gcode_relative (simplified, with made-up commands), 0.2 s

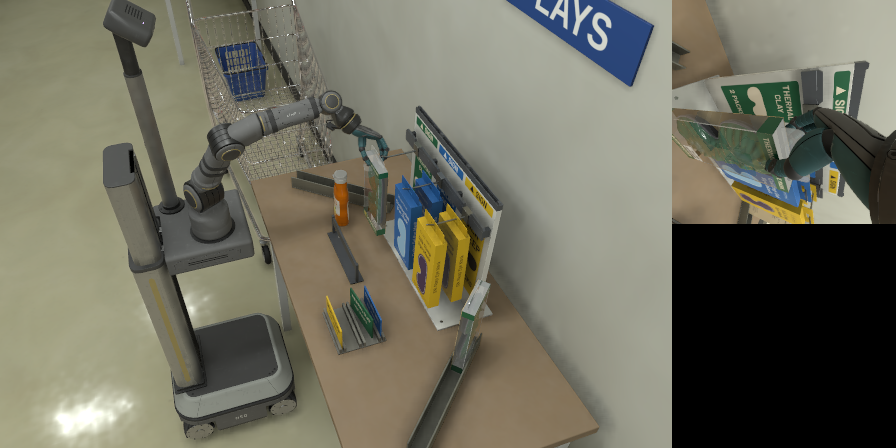R 563 -179 333, 0 -58 -82, 100 1 -1, 25, tips 12 20 105, 20 58 105, 6 58 105. Base. Camera 75 -1456 1344, 20 71 -68, 95 -30 -3

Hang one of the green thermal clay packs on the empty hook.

G91 G1 X7.7 Y-0.5 Z-0.6 A0.0 B0.0 C0.0 S10.6
